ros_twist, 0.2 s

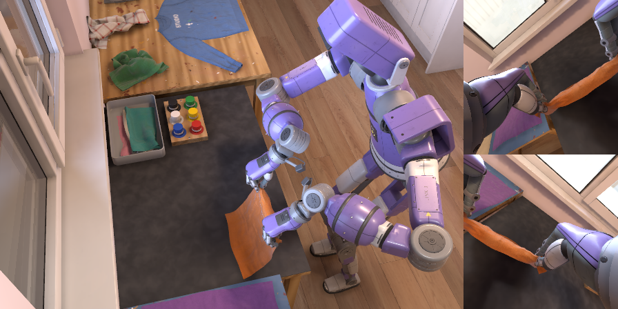R 456 84 166, 0 0 -100, 100 -1 0, 0, tips 14 38 124, 21 49 125, 4 46 125, -13 47 121. L 457 263 166, 2 0 -100, -100 1 -2, 0, tips 14 -36 126, 22 -49 125, 4 -46 125, -13 -47 121. Base. Camera 720 893 1392, -13 -61 -78, -98 22 -1

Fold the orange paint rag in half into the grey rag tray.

right_twist: {linear: {x: 0.049, y: -0.012, z: 0.139}, angular: {x: 0.00, y: 0.00, z: 0.00}}
right_gripper: {position: 0.000}
right_thumb: {thumb_x: 0.000, thumb_y: 0.000, thumb_z: 0.000}
right_index: {index_x: 0.000, index_y: 0.000, index_z: 0.000}
right_middle: {middle_x: 0.000, middle_y: 0.000, middle_z: 0.000}
right_ring: {ring_x: 0.000, ring_y: 0.000, ring_z: 0.000}
left_twist: {linear: {x: 0.048, y: -0.012, z: 0.140}, angular: {x: 0.01, y: 0.04, z: 0.00}}
left_gripper: {position: 0.000}
left_thumb: {thumb_x: 0.000, thumb_y: 0.000, thumb_z: 0.000}
left_index: {index_x: 0.000, index_y: 0.000, index_z: 0.000}
left_middle: {middle_x: 0.000, middle_y: 0.000, middle_z: 0.000}
left_ring: {ring_x: 0.000, ring_y: 0.000, ring_z: 0.000}
cmd_vel: {linear: {x: 0.000, y: 0.000}, angular: {z: 0.00}}
